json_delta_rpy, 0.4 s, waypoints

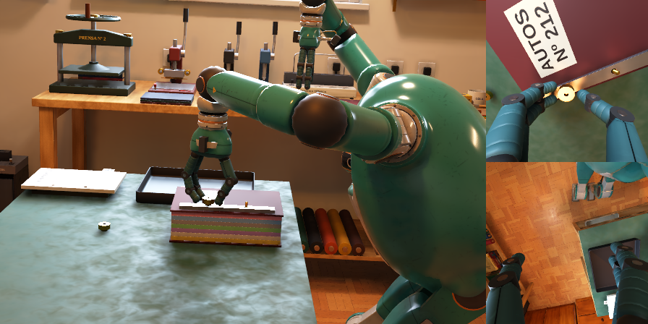R 308 -226 280, 0 0 -100, 0 100 0, 126, tips 0 -75 146, 12 74 147, -12 74 147. L 423 352 101, 1 1 -100, -97 23 -1, 30, tips 0 24 145, 12 -23 147, -12 -23 147. Base. Camera 69 1699 538, 20 -95 -25, -97 -22 5

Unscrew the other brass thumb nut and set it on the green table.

{"right": {"position": {"x": 1.1, "y": -0.4, "z": -0.1}, "rotation": {"roll": -0.1, "pitch": 0.0, "yaw": -0.1}}, "left": {"position": {"x": 2.0, "y": 0.4, "z": 0.0}, "rotation": {"roll": 0.2, "pitch": 0.4, "yaw": -50.8}, "grip": 0.23, "thumb": {"thumb_x": 0.0, "thumb_y": 0.1, "thumb_z": 0.0}, "index": {"index_x": 0.0, "index_y": -0.1, "index_z": 0.1}, "middle": {"middle_x": 0.0, "middle_y": 0.4, "middle_z": -0.5}}, "base": {"forward": -0.2, "left": 0.1, "turn_left": 0.0}}
